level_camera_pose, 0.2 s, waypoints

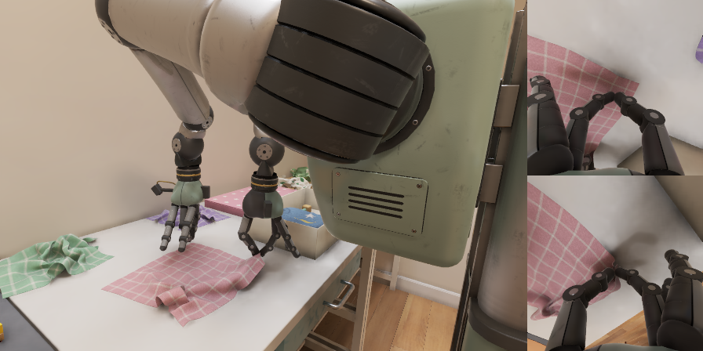R 6 301 636, -2 100 3, 98 1 20, 0, tips 0 -9 145, 23 77 145, 0 7 147, -23 84 143. L -176 308 717, 2 100 -2, 17 1 99, 0, tips 0 7 145, 23 -95 135, 0 -7 148, -23 -98 133. Base. Camera 352, 1 19 98, 100 -5 0
R501575409498600503598501520000t500500500i500500500m500500500r500500500 L456577429502600498517501599000t500500500i500500500m500500500r500500500 B500500500

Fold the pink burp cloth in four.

Rt500516493m500475486r500505496 L456577429502600498524501597000t500496498i500496497m500506497r500500501
